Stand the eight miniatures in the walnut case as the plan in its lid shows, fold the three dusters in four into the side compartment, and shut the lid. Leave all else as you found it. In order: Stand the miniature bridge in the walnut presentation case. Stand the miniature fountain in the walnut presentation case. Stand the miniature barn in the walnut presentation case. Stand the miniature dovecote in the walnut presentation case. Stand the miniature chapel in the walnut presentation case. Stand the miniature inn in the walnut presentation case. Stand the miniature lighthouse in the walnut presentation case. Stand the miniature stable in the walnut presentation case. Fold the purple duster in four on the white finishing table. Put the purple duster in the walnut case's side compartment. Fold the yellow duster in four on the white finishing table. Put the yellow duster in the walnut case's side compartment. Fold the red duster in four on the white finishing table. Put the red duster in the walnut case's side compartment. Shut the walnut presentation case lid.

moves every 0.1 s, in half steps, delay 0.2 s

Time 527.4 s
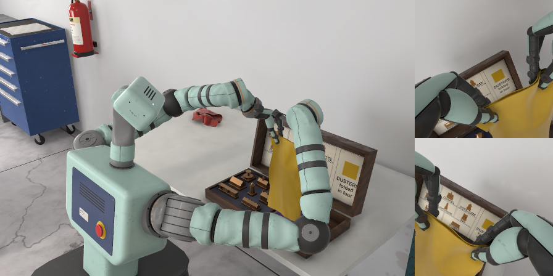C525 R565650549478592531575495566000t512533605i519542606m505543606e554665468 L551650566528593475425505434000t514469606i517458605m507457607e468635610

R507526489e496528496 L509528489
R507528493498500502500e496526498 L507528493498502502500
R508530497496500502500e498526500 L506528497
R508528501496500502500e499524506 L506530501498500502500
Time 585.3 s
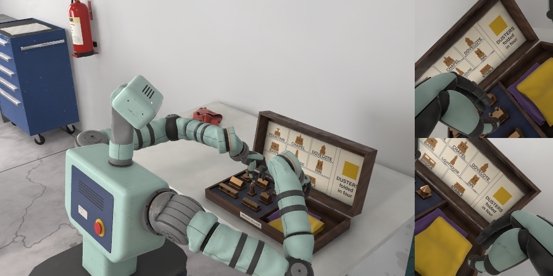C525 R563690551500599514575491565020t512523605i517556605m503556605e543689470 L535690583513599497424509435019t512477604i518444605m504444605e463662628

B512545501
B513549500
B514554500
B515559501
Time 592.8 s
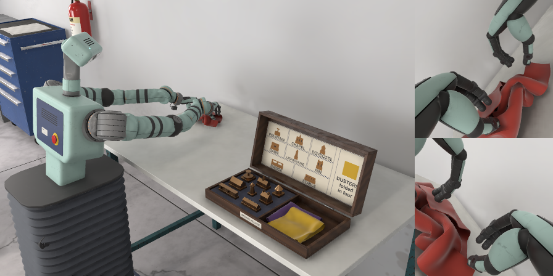C525 R506724786522589540544454577020t512523605i517556605m503556605e457687683 L484724801543589516417546469020t512477604i518444605m504445605e372690775

R494516495 L496518496
R495510493 L496514498
R495506493 L498508498
R497502494 L498504498502500500500
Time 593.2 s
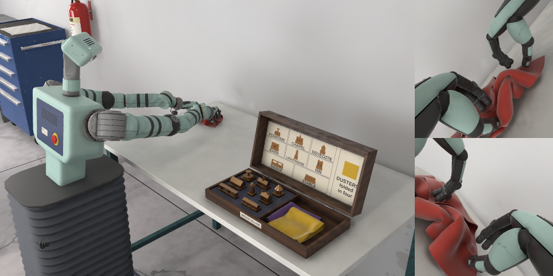C525 R506728787523588541543453577020t512523605i517556605m503556605e455687685 L484728801544589516417546469019t512476604i518444605m504445605e373692773

L498504498
Rt501498500 Lt501503501
Lt501504501
R496500496t501497500 Lt501505501
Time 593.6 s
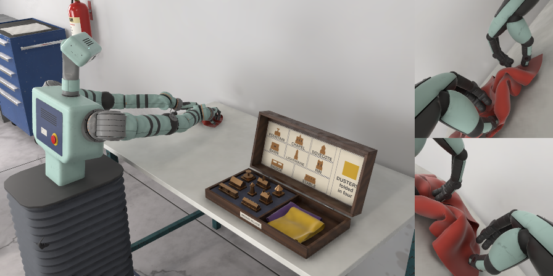C525 R506729787523588541543453577018t513525604i517556605m503556605e454686686 L483729801544588516417547469016t512473604i518444605m504445605e373693773

R495500491t500496501 L496502500t501506502
R493498487500502502500 L492502499500498500500t501507502
R491500483t500495501 L488502501t500508502
R490500477498504500500t500494501 L484500503500496502500t500510502
R489498471498504500500 L478502502t499511502
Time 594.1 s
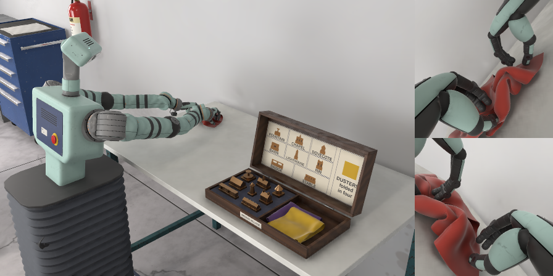C525 R505729785523588541544453577017t513526604i517556605m503556605e457690682 L482729801544588517417547468015t514472604i518444605m504445605e371694774

R487498467498504502500t500493501 L472502501500496502500t499511501
R483500464498506502500t500493501e514534461 L468502501498494502500t498512501
R481502462498508502500e509534463 L466502501498492502500e473512510
R479502462498508502500 L462504499500492502500t498512502e471512509
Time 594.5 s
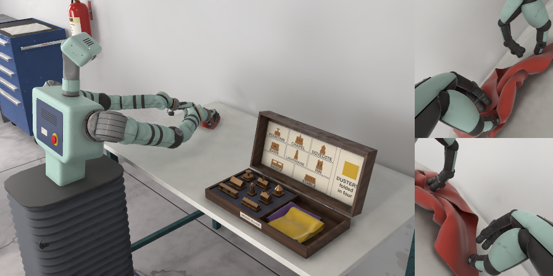C525 R502729779524589538547455576019t513524604i517556605m503556605e460699673 L477728802542589517418545465017t514475604i518444605m504445605e366696776

R479502462496510502500t499493502 L460504496500490504500t498507501
R477502464496510502500 L460504494498490504500t500496499i500503499m500502499
R475502466496510504500 L463504493498490504500t500489497i500507498m500504499
R475502466496510504500t499492501 L463502491498492504500t501488497i500508498m500504499
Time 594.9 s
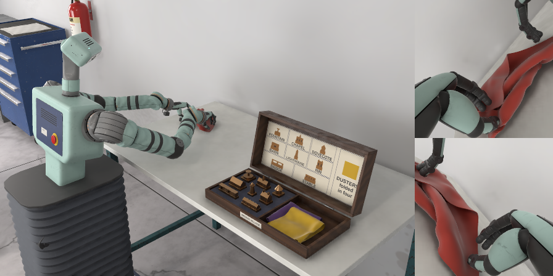C525 R498729771525590535553457573019t513524604i517556605m503556605e460706666 L469729801539590519420544459016t513474603i518445605m504445605e359699777

R475502466498508502500t499491501 L463500489498492504500m500503499
R471502465498506502500 L463498485498492504500t500498500i500502500m500502500
R471502467496506502500t499491501 L466496481500494504500t499503501i500499501
R471502469496506502500t499490501 L466496479500496504500t499505502i500498501m500500501
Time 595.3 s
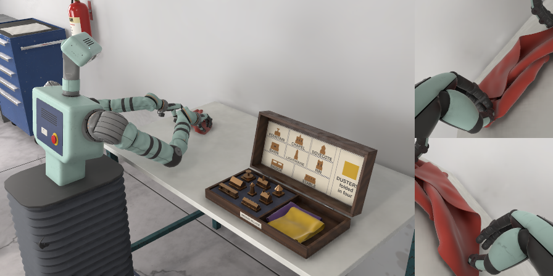C525 R492729764525591532558459571019t513525604i517556605m503556605e457713661 L461729799535591520422541453000t514463601i518452603m504449604e352703778

R471502469498506502500 L468498479498496504500t499505502i500498501
R469502469498506502500 L470498477498496504500t499505502i500498501
R471504469496504502500e487518485 L470498477498496504500
R500496498500500500500t500495501 L508498505500500500500
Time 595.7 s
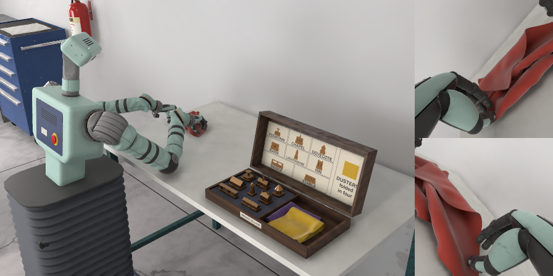C525 R487728759525592530561461569023t512521605i517556605m503556605e454717658 L454729795533592520422538450006t513468603i518450604m504449605e347706778

Rt500495501
Rt501497500
R500500496t501499500
Rt501500500
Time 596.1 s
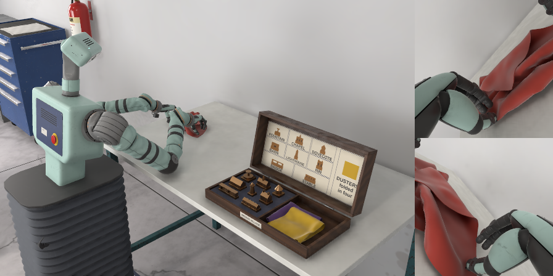C525 R487728759525592530561461569025t512518605i517556605m503556605e454717658 L455729795532592520422538450008t513470603i518449605m504449605e348706778

Rt501501500
Rt501502500 Lt500502500i500499500
Lt500502501
Rt500502500 Lt500503501
Rt500502500
hold
R498498498t500502500e533476493
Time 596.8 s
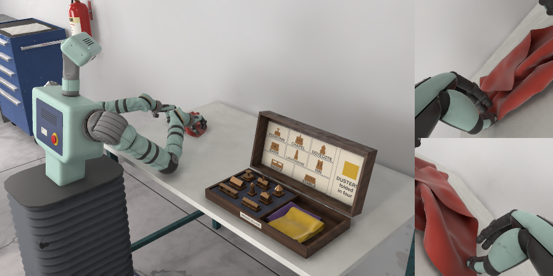C525 R487728759525592530561461569022t513521605i517556605m503556605e454717658 L455729796533592520422538450008t513470604i518448605m504449605e348706778

Re562450485
Re570434486
Re565426492
Re556420497
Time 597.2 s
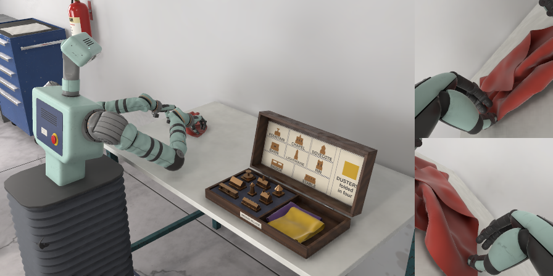C525 R487728759526592530560460569020t513523605i517556605m503556605e464709656 L455729795532592520422538450009t513470604i518448605m504449605e348706778

Re548414502
Re539412510
Re531414515
Re520424518
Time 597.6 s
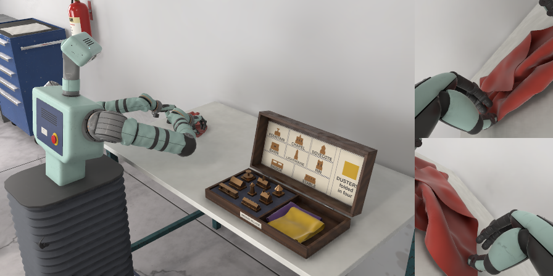C525 R487728759526592530561460569020t513524605i517556605m503556605e475691656 L455729795532592520422538450009t513470604i518448605m504449605e348706777

R498498496
hold
R498498498
Rt500499500
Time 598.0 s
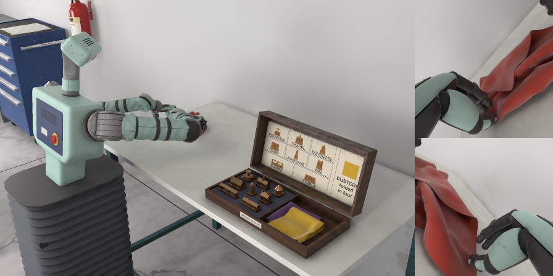C525 R487728759526592530561460569019t513524605i517556605m503556605e478681658 L455729795533592520422538450009t513470604i518448605m504449605e348706778

hold
Rt499498500 Le501482512
Le501454530
L500498498e503436536
Le507430533
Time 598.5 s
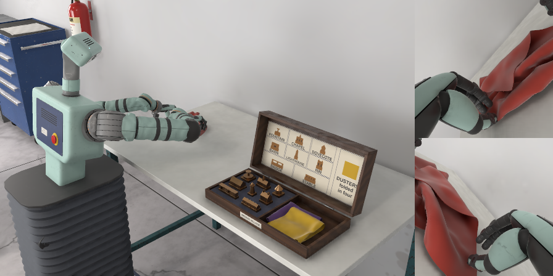C525 R487728759526592530561461569020t513524605i517556605m503556605e478682658 L455729795533592520422538450009t513470604i518448605m504449605e348701781

Rt500498500 Le509428529
Le514430523
Le517434518
L498498500e513456509
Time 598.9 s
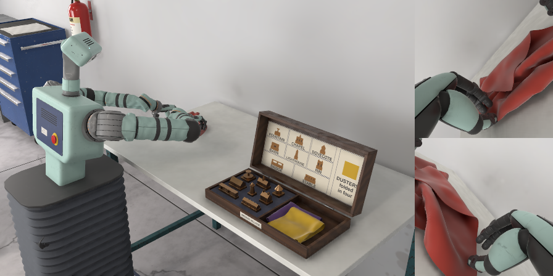C525 R487728759526592530561461569020t512523604i517556605m503556605e478682658 L455729795533592521422539450009t513470604i518448605m504449605e349686787

Rt500499500 Le508482503
hold
hold
L500494498
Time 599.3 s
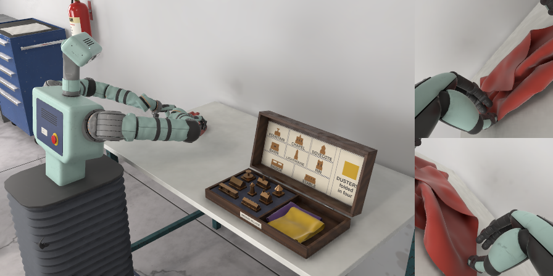C525 R487728759526592530561461569020t513523604i517556605m503556605e478682658 L455729795533592520422538450009t513470604i518448605m504449605e350680789

L502490496
L504484496500500502500
L504478496
L504474496498500502500
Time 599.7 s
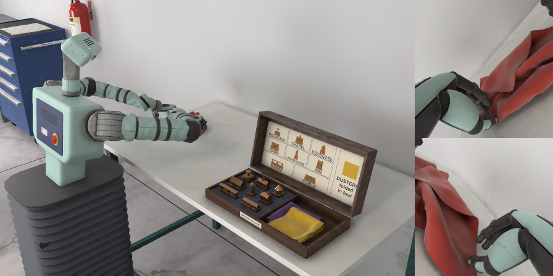C525 R487728759526592530561461569020t513523604i517556605m503556605e478682658 L455728795532593520422538450011t513472604i518448605m504449605e351679789

L504472496498500504500t500505500i500496500m500496500
L504476498
L504480498500500502500
L504484498i500499501m500498501
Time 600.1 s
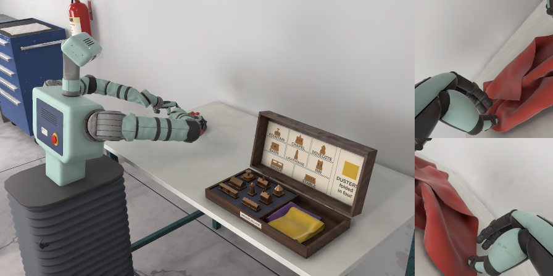C525 R487728759526592530561461569021t513523604i517556605m503556605e478682658 L456723795530593519421536450015t513474604i518447605m504447605e352675789

L502488498500500502500
L500492498
hold
hold
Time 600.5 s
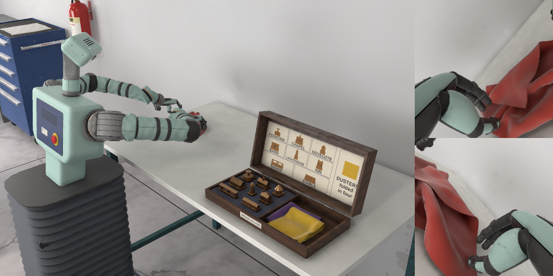C525 R487728759526592530561461569020t513523604i517556605m503556605e478682658 L457721795529594519421534450020t513477604i518444606m504444605e353674789

L494492497498500500500i500499500
L488484499498500502500t500502501m500499500
Rt501500501 L484476501498500504500
L478472500495500506500t500502500i500498500m500498500
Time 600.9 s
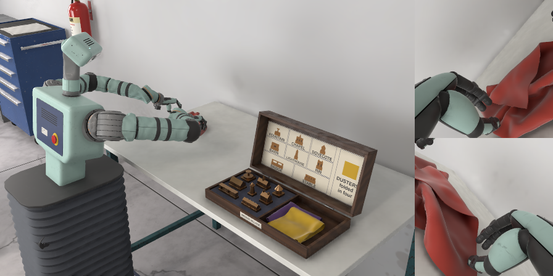C525 R487728759525592530561461569020t513523604i517556605m503556605e478682658 L456720795528594518421533449021t513477604i518444606m504444606e352673789

L472464499495500508500
R500500498 L468456501495500510500e483456507
Rt500499500 L464452503493500509500t500503500i500497500m500497500
R498502498 L459452504493500509500t500502500i500498500m500498500
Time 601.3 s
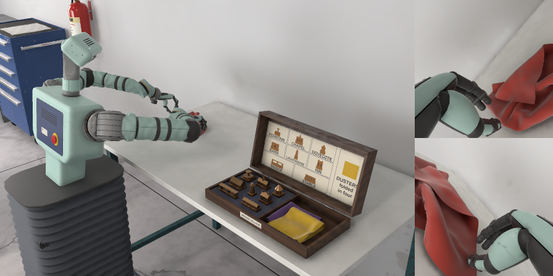C525 R487728759526592530561461569019t513524605i517556605m503556605e478681658 L450713795523596515419528448024t512479604i518442606m504442606e348666791

Rt500498500 L455456506495502510500t500504500i500496500m500496500
L453458510495502508500t500502500i500499500m500499500
L451464514495502506500t500504500i500496500m500496500
Rt500496500 L451466514497502506500t500502500i500499500m500499500
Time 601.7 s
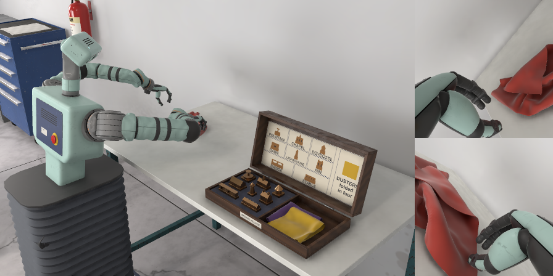C525 R487729759526592530561461569018t513525604i517556605m503556605e478682658 L440703797518598511417521448031t512482604i518439606m503439606e340657792

L453468514497502506500t500504500i500496500m500496500
L455472512t500502500i500499500m500499500
Rt500496501 L459476510498502504500t501504500i500496500m500496500
L465478509t501502500i500499500m500499500
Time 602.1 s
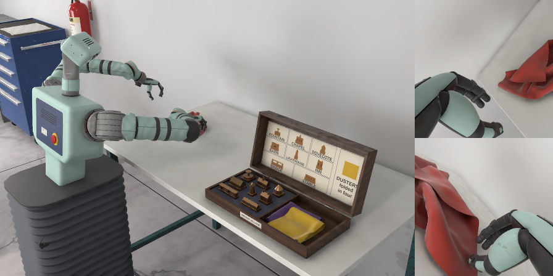C525 R487729759526592530561461569019t513524604i517556605m503556605e478682658 L430697800515598509416517449037t512485604i518436606m503436606e329652792

R500502498t500495501 L471480507498500504500t500503500i500497500m500497500
L477484506
L484488505t500502500i500498500
L488490503500502502500
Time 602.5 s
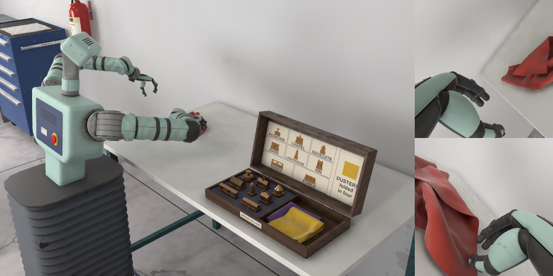C525 R487729759526592530561461569019t513524604i517556605m503556605e478682658 L423693802513599507415515449042t513488605i518433606m503433606e323649791

Rt500494501
hold
L500496498
hold
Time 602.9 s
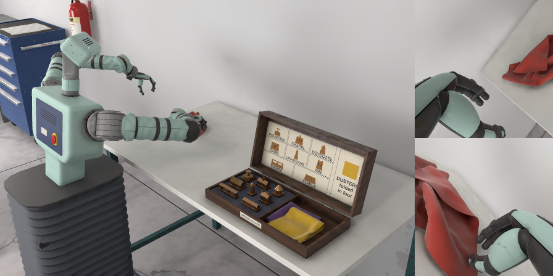C525 R487729759526592530561461569019t513524604i517556605m503556605e477682658 L422692803512599507415514450044t513489604i518433606m503433606e322648791

hold
Rt500493502
hold
L502498498
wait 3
Rt500492501 B498498500
B492493500
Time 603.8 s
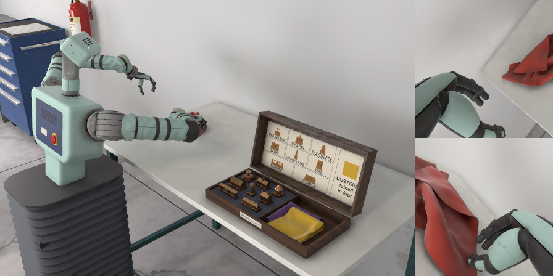C525 R487728759526592530561461569019t513524605i517556605m503556605e478682658 L422693803512599507415514450044t513489604i518433606m503433606e322648791

B483485499
L499490488 B475477499
R499500486t498488502 B467470498
Rt497488501 B461464498
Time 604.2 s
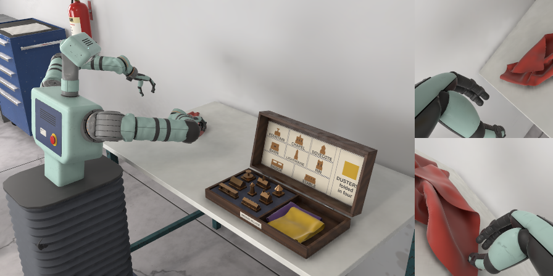C525 R486729753526592529561461569017t514526604i517556605m503556605e477681648 L421693797512599506415514450044t513489604i518433606m503433606e321648782

B456460498
Rt497490501 B453458498
B453457498
B453457498
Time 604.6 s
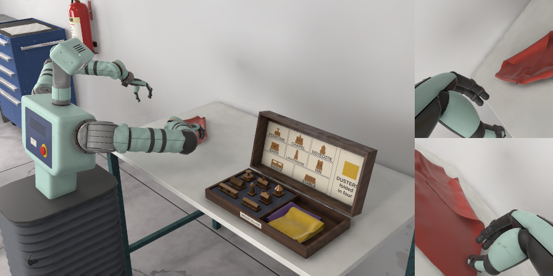C525 R484728727526592530561461569020t513523604i517556605m503556605e474682623 L419692772512599507414514451044t513489604i518433606m503433606e319648757

B455459498
B459463498
B465468498
B472475498
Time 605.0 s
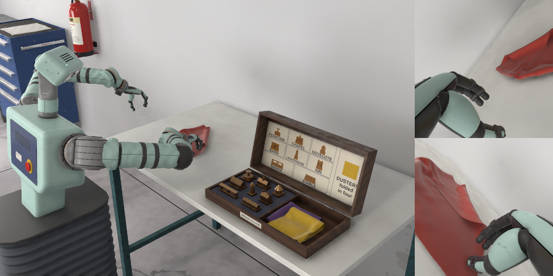C525 R481728699526592530562461568022t513522605i517556605m503556605e471682596 L417692744512599507414514451044t513489604i518433606m503433606e317648731

Rt498493500 B480482499
B489490500
Rt498494500
Rt499494501
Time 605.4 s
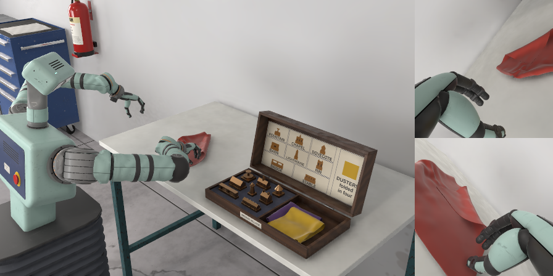C525 R480728684526592530562460568022t512522605i517556605m503556605e469682583 L416692729512599507414514451044t513489604i518433606m503433606e316648719

hold
Rt501495501
Rt502495501
Rt503495501
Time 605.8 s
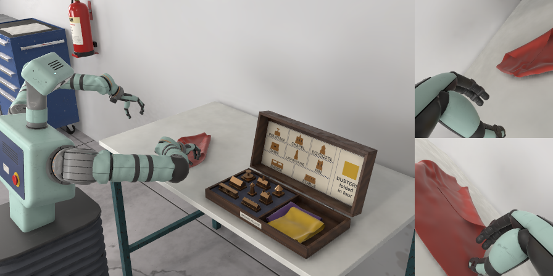C525 R480728684526592529562461568022t510521604i517556605m503556605e469681583 L416693729512599507414514451044t513489604i518433606m503433606e316648719

hold
Rt503495501
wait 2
R496498496t503496502
R491498493
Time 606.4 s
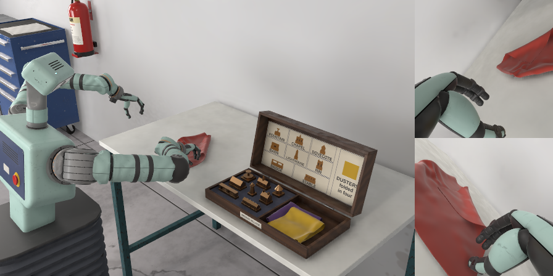C525 R480728684526592529562461568021t511522604i517556605m503556605e469681583 L416692729512599507414514451044t513489604i518433606m503433606e316648719

R485498491500500500500t502497501
R479500488498500502500
R473500486498502502500
R467500483498502502500
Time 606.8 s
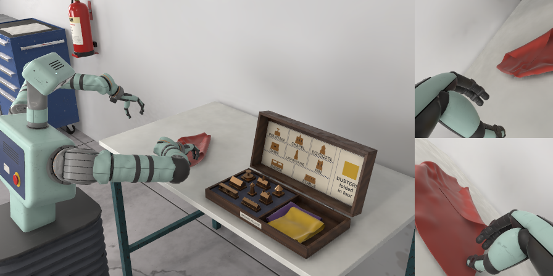C525 R478728683526592529562461568021t514522605i517556605m503556605e469682582 L416693729512599507414514451044t513489604i518433606m503433606e316648719

R462500480498502502500
R458498480498502502500t500497500e498506500
R456500480498502504500t499497500e498506502
R456500480e496510502
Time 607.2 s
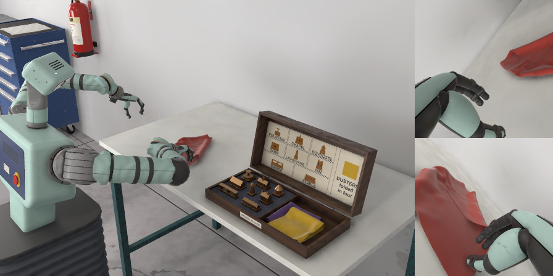C525 R470728680525593527563463568021t514522605i517556605m503556605e469684581 L416692729512599507414514451044t513489604i518433606m503433606e316648719

R454498480498500502500t499498500e494512503
R451498482498502502500e493512507
R453498486498502502500t499498500
R453500486t499499500
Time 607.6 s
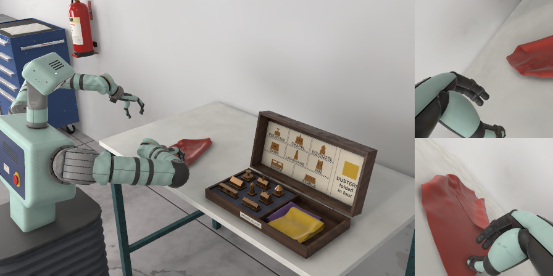C525 R461728676524594525564465568022t513521605i517556605m503556605e468686582 L416692729512599507414514451044t513489604i518433606m503433606e316648719

R455498486498500502500
R455498488t500499500
R461498488498502502500
R465498489t500500501
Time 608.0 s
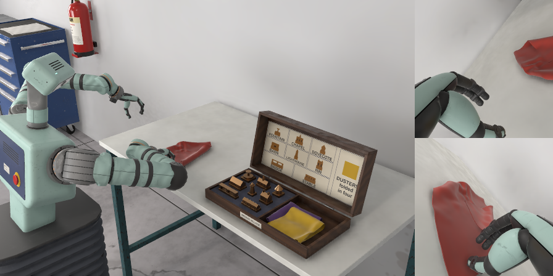C525 R451728673523594524565467568022t512522604i517556605m503556605e466690584 L416692729512599507414514451044t513489604i518433606m503433606e316648719

R469498491e491508511
R472498494e491504511
R477498492
R481498492t500499500
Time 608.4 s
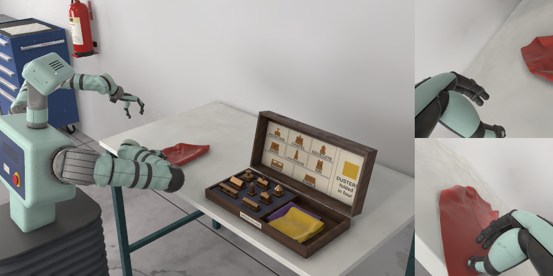C525 R443729671522595523566468568021t512523605i517556605m503556605e464692586 L416692729512599507414514451044t513489604i518433606m503433606e316648719

R486498495498500502500
R490498495
R494498495
Rt501499499
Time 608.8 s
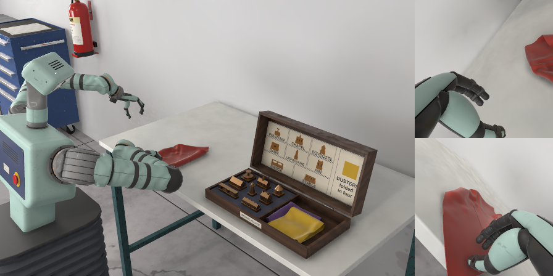C525 R440729670522595522566469568020t512523605i517556605m503556605e463694587 L416693729512599507414514451044t513489604i518433606m503433606e316648719

hold
R500498498
hold
R500496498t500500501
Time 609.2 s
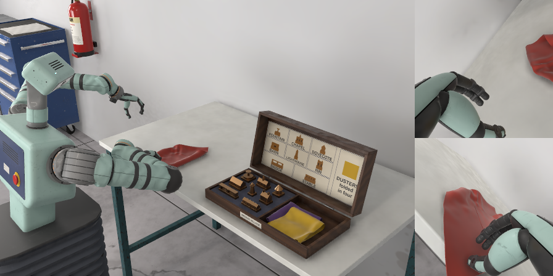C525 R439729670521595522566469568021t513523604i517556605m503556605e462694587 L416693729512599507414514451044t513489604i518433606m503433606e316648719

R498490498502502500500
R498484498502502498500
R494476497503504494500
R490470495505506492500t500498500i500502500m500502500
R482474494505510484500t500497500i500504500m500503500e482512522
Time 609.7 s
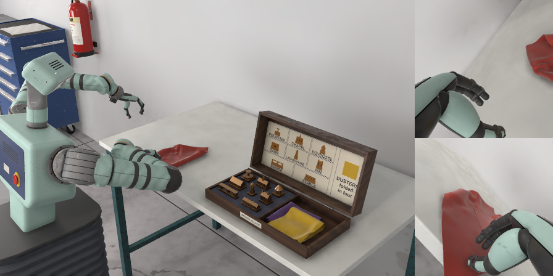C525 R439727670523595522567468567021t513522605i517556605m503556605e462694588 L416693729512599507414514451044t513489604i518433606m503433606e316648719

R476480494504514476500t500499500i500502500m500502500
R472484494504514472500t500495500i500505500m500505500
R473486492507514470500t500499500i500501500m500502500
R473494488511514469500t500494500i500505500m500506500
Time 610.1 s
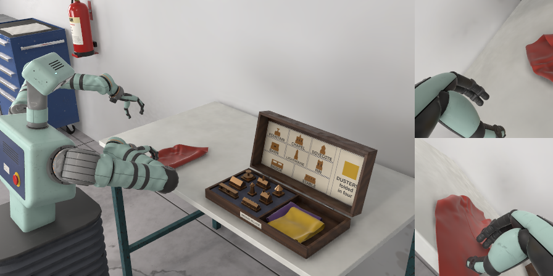C525 R435722670537590523567457561025t513521605i517558605m503558605e455700593 L416693729512599507414514451044t513489604i518433606m503433606e316648719

R474502482515510469500t500499500i500501500m500501500
R476508480517508471500t500495500i500505500m500505500e463542493
R476510480517506471500t500499500i500501500m501500500e465542489
R476512478517506471500t500495500i500505500m500504500e467538487
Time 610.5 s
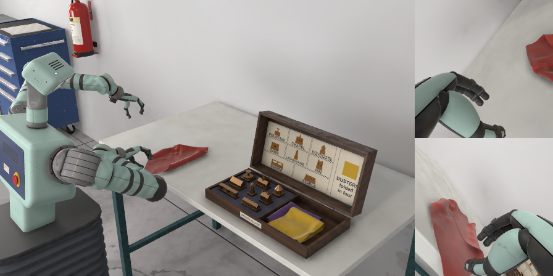C525 R430721667558577526560438550033t513517605i518562606m503563605e445711594 L416693729512599507414514451044t513489604i518433606m503433606e316648719

R478514478517506471500t500499500i500501500m500501500e469534487
R480514480519504472500t500495500i500504500m500505500e473528488
R481516484519504472500t500499500i500501500m500501500e475526488
R489524489520504474500t500496500i500504500m500504500e477522490
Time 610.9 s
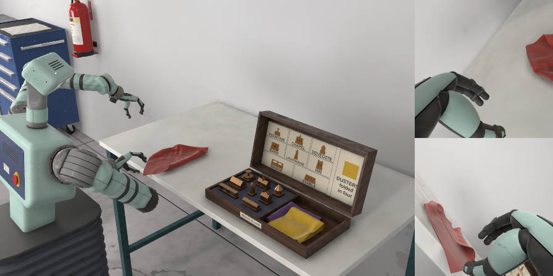C525 R426723663574559532547421539040t513514605i518566606m503566606e438718591 L416693729512599507414514451044t513489604i518433606m503433606e316648719

R496532496520502474500t500498500i500501500m500501500e481518490
R506534503520498478500t500496500i500503500m500503500e485512493
R513530509518498482500e486508495
R521520516511500487500e492504501
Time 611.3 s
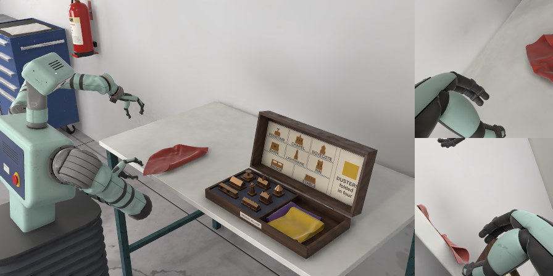C525 R424729662585537538530408525046t513510605i518568606m503569606e433723588 L416693729512599507414514451044t513489604i518433606m503433606e316648719

R526508520e499498506
R526500518e506494505
R521496514e506494505
R515496509e504496504
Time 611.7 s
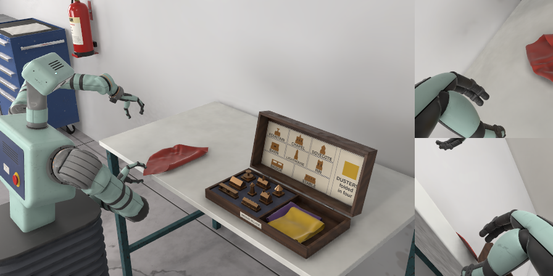C525 R429733667587528540522404518050t512508605i518570606m503570606e432723589 L416693729512599507414514451044t513489604i518433606m503433606e316648719

R509498507e500498502
R506496503
hold
hold
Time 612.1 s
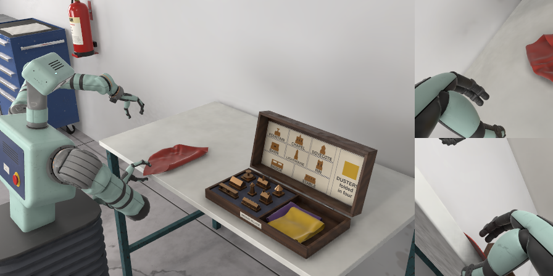C525 R432733669587528540522404519050t512508605i518570606m503570606e433723589 L416692729512599507414514451044t513489604i518433606m503433606e316648719

R498498498
Rt500501500i500498500m500498500
R498494496t500503500
R498492496t501512499i500492499m500495499
R498492496t500503500i500496500m500495500
R498492496i500499500m500499500
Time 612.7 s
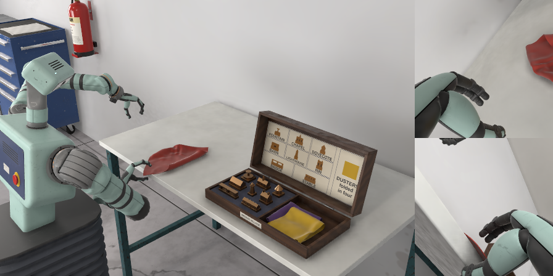C525 R432732669587528541522404519047t513510605i518568606m503569606e433723589 L416693729512599507414514451044t513489604i518433606m503433606e316648719

Rt500510498i500493499m500495499
Rt500501500i500499500m500499500
Rt500501500i500498500m500497500
Rt500499500m500501500
